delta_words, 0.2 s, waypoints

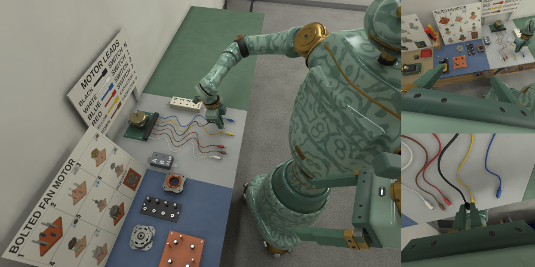R 75 808 632, 30 95 -10, 30 1 95, 10. L 191 403 132, -64 73 23, 54 22 81, 110. Base. Camera 883, -1 81 59, 100 2 0

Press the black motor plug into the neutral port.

R left 32 up 17 away 26 tipaway 3 ccw 1 tipleft 9 close 10 L right 0
